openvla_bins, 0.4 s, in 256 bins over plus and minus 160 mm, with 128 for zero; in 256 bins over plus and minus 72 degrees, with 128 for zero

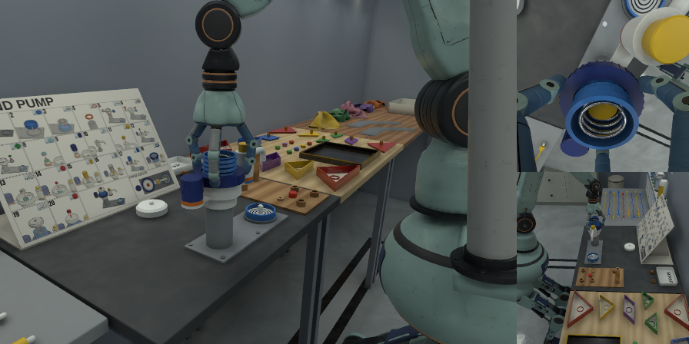R -72 -3 687, -3 95 32, 84 20 -51, 88, tips 0 -54 146, 44 26 146, -45 25 146. Base. Camera 376, 4 -95 -31

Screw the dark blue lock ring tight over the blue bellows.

128 133 130 128 128 128 135 128 112 130 148 139 133 108 139 133 128 128 128
